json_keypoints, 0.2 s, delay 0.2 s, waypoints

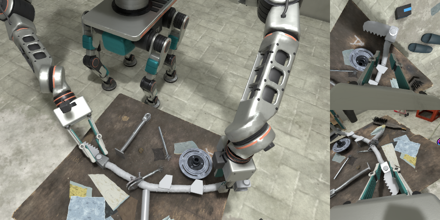R 733 297 57, 32 72 -61, 91 -41 0, 30. L 641 676 70, 0 0 -100, 83 55 0, 36. Camera 967 628 750, -56 -25 -79, -45 89 4
{"right": {"points": [693.9, 210.4, 130.3, 710.0, 307.2, 56.9, 755.4, 287.1, 57.1]}, "left": {"points": [641.3, 676.1, 189.5, 663.9, 691.5, 69.4, 617.7, 660.7, 69.6]}}

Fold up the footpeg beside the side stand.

{"right": {"points": [694.7, 210.4, 130.5, 710.4, 307.1, 56.9, 755.8, 286.8, 56.7]}, "left": {"points": [641.0, 675.3, 159.7, 663.9, 690.9, 39.7, 617.9, 659.7, 39.8]}}
